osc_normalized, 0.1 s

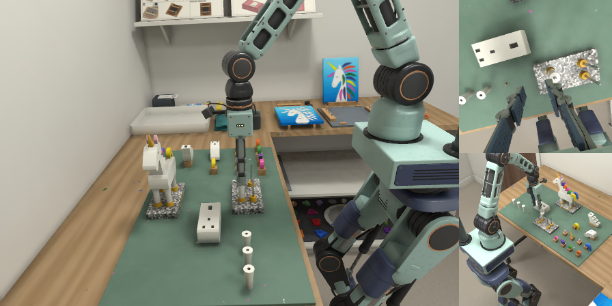R 453 83 143, 0 0 -100, 1 -100 0, 40. Base. Camera 453 825 547, 3 -91 -42, -100 -2 -4

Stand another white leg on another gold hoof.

[-0.006, 0.104, -0.003, 0.000, 0.000, 0.000, 0.42, 0.000, 0.000, 0.000]
